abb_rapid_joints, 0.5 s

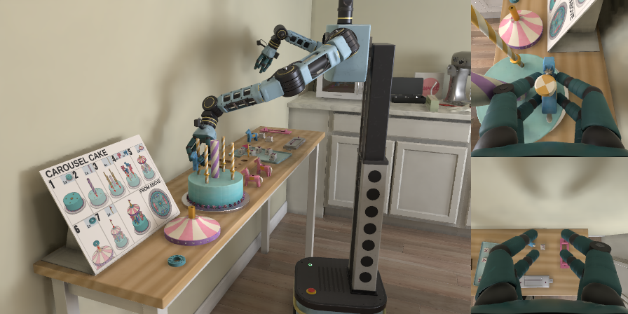R joints -21 70 38 123 -116 87 -57, 447 -453 1244, 49 -13 -86, -26 -97 0, 34, tips 19 -25 131, 19 25 131, -19 25 131, -19 -25 131. L joints 56 40 -71 51 -149 73 6, 586 500 1007, 15 61 -78, 96 -29 -4, 18, tips 19 17 131, 19 -17 131, -19 -15 131, -19 15 130. Torso joints 915. Base. Camera 235 1983 1483, 14 -95 -29, -99 -14 0
T_ROB_R: MoveAbsJ [-21.1,69.9,37.6,122.9,-115.6,87.4,-57.1], vmax, fine, tool0;
T_ROB_R: g_MoveTo 34.0;
T_ROB_R: Set_thumb [18.6,-25.1,131.2];
T_ROB_R: Set_index [18.6,25.0,131.4];
T_ROB_R: Set_middle [-18.6,25.0,131.4];
T_ROB_R: Set_ring [-18.6,-25.1,131.4];
T_ROB_L: MoveAbsJ [56.0,39.7,-70.5,51.5,-149.4,73.5,5.8], vmax, fine, tool0;
T_ROB_L: g_MoveTo 17.7;
T_ROB_L: Set_thumb [18.6,16.6,131.1];
T_ROB_L: Set_index [18.6,-17.3,130.8];
T_ROB_L: Set_middle [-18.6,-15.4,130.5];
T_ROB_L: Set_ring [-18.6,15.5,130.5];
Set_torso [914.7];
Set_base [0.0,0.0,0.0];

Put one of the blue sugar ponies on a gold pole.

T_ROB_R: MoveAbsJ [-21.0,70.0,37.6,122.8,-115.5,87.5,-57.1], vmax, fine, tool0;
T_ROB_R: g_MoveTo 34.4;
T_ROB_R: Set_thumb [18.6,-25.4,131.3];
T_ROB_R: Set_index [18.6,25.4,131.4];
T_ROB_R: Set_middle [-18.6,25.4,131.4];
T_ROB_R: Set_ring [-18.6,-25.4,131.4];
T_ROB_L: MoveAbsJ [56.1,38.1,-72.0,48.5,-148.9,71.7,6.2], vmax, fine, tool0;
T_ROB_L: g_MoveTo 2.6;
T_ROB_L: Set_thumb [18.7,13.6,130.1];
T_ROB_L: Set_index [18.6,-15.6,130.2];
T_ROB_L: Set_middle [-18.6,-14.2,130.5];
T_ROB_L: Set_ring [-18.6,14.8,130.4];
Set_torso [913.8];
Set_base [0.0,-0.1,0.0];
